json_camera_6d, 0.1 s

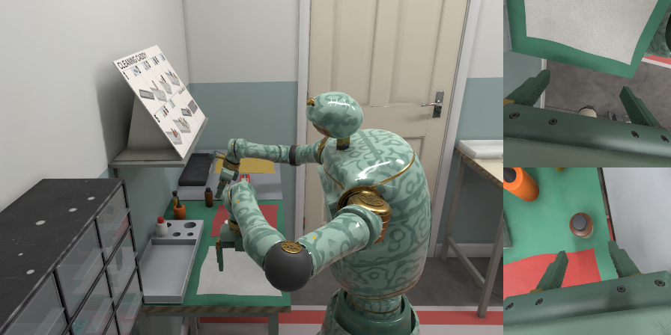R -136 99 1632, -39 84 38, 3 -40 92, 64. L -23 270 1074, 3 92 39, 100 -2 -4, 110. Base. Camera 788, -3 -92 -39
{"right": {"position": [-0.136, 0.099, 1.632], "rotation": [-0.920, -0.369, -0.130, 0.032, -0.401, 0.915], "gripper": 0.064}, "left": {"position": [-0.023, 0.270, 1.074], "rotation": [0.027, -0.392, 0.919, 0.999, -0.016, -0.036], "gripper": 0.110}, "base": [0.000, 0.000, 0.000]}

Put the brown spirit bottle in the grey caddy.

{"right": {"position": [-0.153, 0.106, 1.636], "rotation": [-0.920, -0.369, -0.129, 0.032, -0.402, 0.915], "gripper": 0.064}, "left": {"position": [-0.023, 0.270, 1.074], "rotation": [0.027, -0.392, 0.919, 0.999, -0.016, -0.036], "gripper": 0.110}, "base": [0.000, 0.000, 0.000]}
